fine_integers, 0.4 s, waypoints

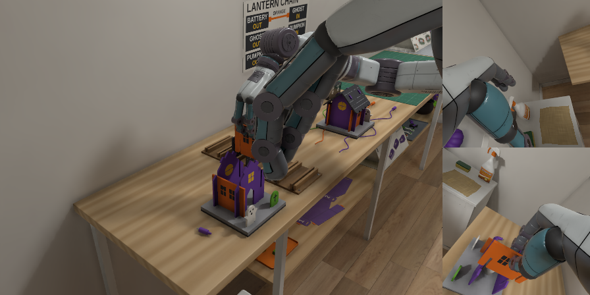R 772 -84 231, 4 9 -100, 41 91 10, 0, tips 22 48 153, 30 67 154, 6 69 154. L 504 545 524, 0 0 -100, -100 0 0, 119, tips 21 14 152, 30 -130 154, 6 -130 154. Base. Camera 528 810 667, 31 -83 -47, -94 -34 -2
77182,-8398,23127,6599,30523,1520,0,2162,4775,15253,3004,6744,15422,569,6855,15405,50409,54543,52415,22203,-22212,-38,11900,2136,1351,15194,2992,-12959,15360,575,-13010,15448,0,0,0

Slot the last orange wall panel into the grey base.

77441,-7754,22344,6553,30541,1535,0,2361,6423,14642,2915,5673,14975,607,6351,15167,50348,54505,52452,22200,-22213,-10,11900,2136,1351,15194,2992,-12958,15361,575,-13009,15449,2,-3,-3
